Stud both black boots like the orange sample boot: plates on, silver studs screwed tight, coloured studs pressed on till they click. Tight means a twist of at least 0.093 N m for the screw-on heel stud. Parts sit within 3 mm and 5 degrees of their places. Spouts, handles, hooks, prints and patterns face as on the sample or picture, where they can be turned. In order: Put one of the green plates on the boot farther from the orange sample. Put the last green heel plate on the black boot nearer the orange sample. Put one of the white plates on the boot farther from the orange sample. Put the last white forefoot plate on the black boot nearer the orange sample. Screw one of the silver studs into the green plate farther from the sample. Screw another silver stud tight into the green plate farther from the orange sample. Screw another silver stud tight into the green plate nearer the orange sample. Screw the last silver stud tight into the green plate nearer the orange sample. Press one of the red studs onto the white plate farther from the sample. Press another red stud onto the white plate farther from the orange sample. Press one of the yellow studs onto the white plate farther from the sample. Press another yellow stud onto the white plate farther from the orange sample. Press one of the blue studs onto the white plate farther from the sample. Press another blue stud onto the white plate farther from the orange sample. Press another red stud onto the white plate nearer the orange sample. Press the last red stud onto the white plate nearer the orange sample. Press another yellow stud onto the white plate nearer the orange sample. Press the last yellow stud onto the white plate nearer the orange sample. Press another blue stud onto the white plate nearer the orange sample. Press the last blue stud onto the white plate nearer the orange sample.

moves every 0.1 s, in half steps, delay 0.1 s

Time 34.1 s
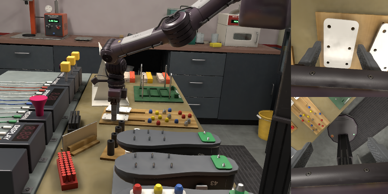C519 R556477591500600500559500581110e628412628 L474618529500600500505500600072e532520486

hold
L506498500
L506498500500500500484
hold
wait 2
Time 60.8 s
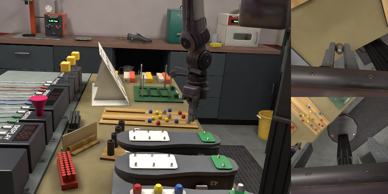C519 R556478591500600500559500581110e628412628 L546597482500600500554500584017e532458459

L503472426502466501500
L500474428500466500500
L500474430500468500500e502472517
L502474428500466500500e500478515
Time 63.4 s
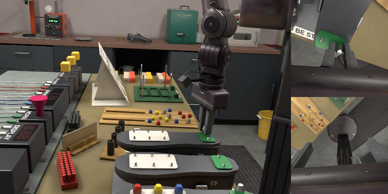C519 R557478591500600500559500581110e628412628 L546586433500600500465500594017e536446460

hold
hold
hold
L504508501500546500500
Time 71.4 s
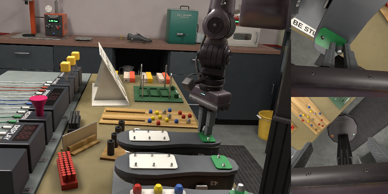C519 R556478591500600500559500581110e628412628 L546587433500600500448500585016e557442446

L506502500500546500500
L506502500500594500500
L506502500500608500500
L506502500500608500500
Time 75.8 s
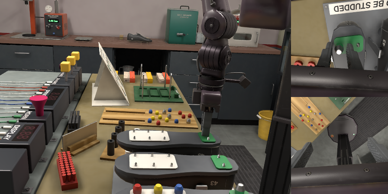C519 R556478591500600500559500581110e628413628 L546587433500600500497500400027e537447459

L504500499500394500500
L504500501502392501500
L506502502502392501500
L504502501500394500500
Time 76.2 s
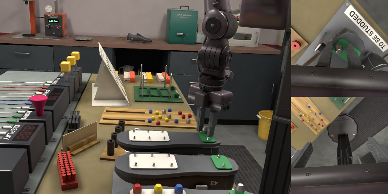C519 R556478591500600500559500581110e628412628 L546587433500600501572501431027e540445456

L504500501500392500500
L504500499500392500500
L504502499500392500500
L504502501500392500500
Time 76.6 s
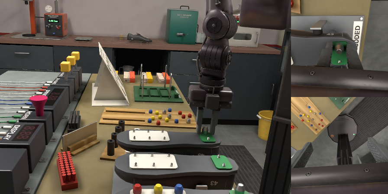C519 R557478591500600500559500581110e628412628 L546587433499600500600501507027e545444453

L504500501500392500500
L504500499500392500500
L504502499500392500500
L504502501500392500500
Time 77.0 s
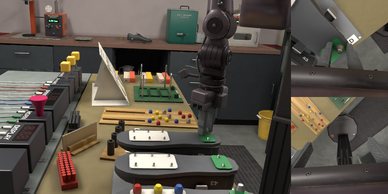C519 R557478591500600500559500581110e628412628 L546587433500600500562500579027e549442450

L504500501502392501500e511506488
L506500500502392501500
L504500499500392500500
L504502501500400500500
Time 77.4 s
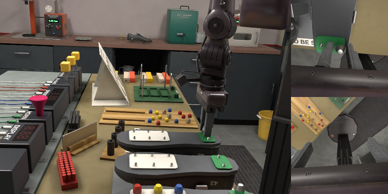C519 R556478591500600500559500581110e628412628 L546587433500600500483500599027e553442448

L504502501500440500500
L504502501500480500500
hold
L504500499500502500473
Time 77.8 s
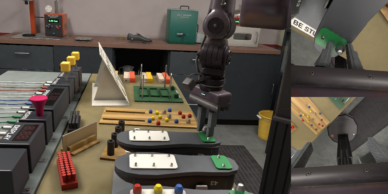C519 R557478591500600500559500581110e628412628 L546587433500600500447500585027e556442446

hold
hold
L506502502
L506502500500500500500
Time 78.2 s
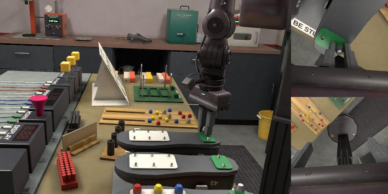C519 R556478591500600500559500581110e628412628 L546587433500600500448500585017e556442446

hold
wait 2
L506502500500546500500
L506502500500594500500
L506502500500608500500
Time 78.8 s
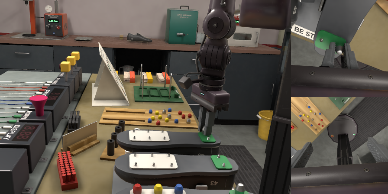C519 R557478591500600500559500581110e628412628 L545587433500600500470500596017e555442447

L506502500500608500500
L506502500500608500500
L507502498500610500500
L507502498500610500500
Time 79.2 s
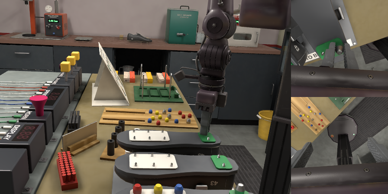C519 R556478591500600500559500581110e628412628 L546587433500600500550500586017e551442449

L507502498498610499500
L505502497498608499500
L505502497500608500500
L505502497499610502500
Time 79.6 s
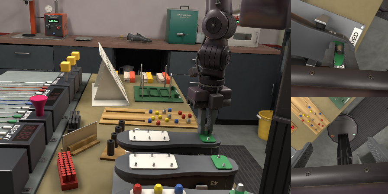C519 R557478591500600500559500581110e628412628 L546587433500600501598500521017e546443452

L505502497499610502500
L505502497498610501500
L505502497498610501500
L505502497499608502500
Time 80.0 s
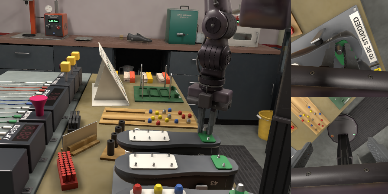C519 R556478591500600500559500581110e628412628 L546587433500600500580500441017e542444455

L505502497500608500500e478514515
L502502499500610500500
L502502499499610502500
L502502499499610502500
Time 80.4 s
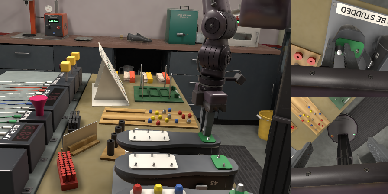C519 R557478591500600500559500581110e628412628 L546587433500600500510500401017e538446458

L504502499500608500500
L504502499500608500500
L504502499500608500500
L504502499500608500500
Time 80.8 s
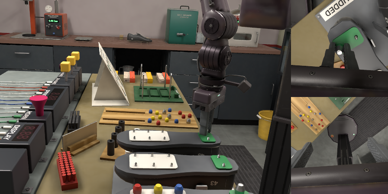C519 R556478591500600500559500581110e628412628 L546587433500600500433500426017e534448461

L504502499499608502500e478516519
L504502501499610502500
L504502501500610500500
L504502501500608500500
